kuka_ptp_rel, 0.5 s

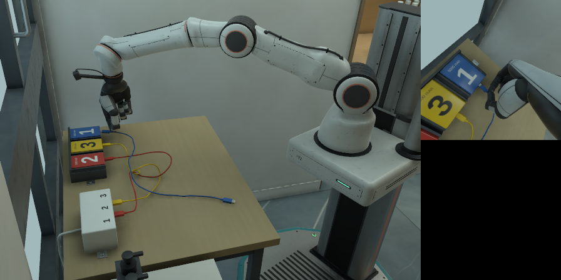R joints 52 66 43 -33 80 35, 524 -590 35, 9 44 -89, -27 -85 -45, 0, tips 24 59 155, 27 74 157, 9 62 97, -14 58 86, -30 57 78. Torso joints 526. Base. Camera 1055 572 773, -55 -66 -52, -78 62 4

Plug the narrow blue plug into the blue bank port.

PTP_REL {A1 -1.29, A2 7.95, A3 -14.54, A4 -7.74, A5 14.00, A6 -5.66}
SET_thumb({thumb_x 0.6, thumb_y 3.1, thumb_z -2.0})
SET_index({index_x -0.2, index_y -2.4, index_z -1.5})
SET_middle({middle_x 0.0, middle_y 0.5, middle_z -1.6})
SET_ring({ring_x -0.5, ring_y 0.5, ring_z -1.5})
SET_little({little_x -0.1, little_y 0.1, little_z -1.1})
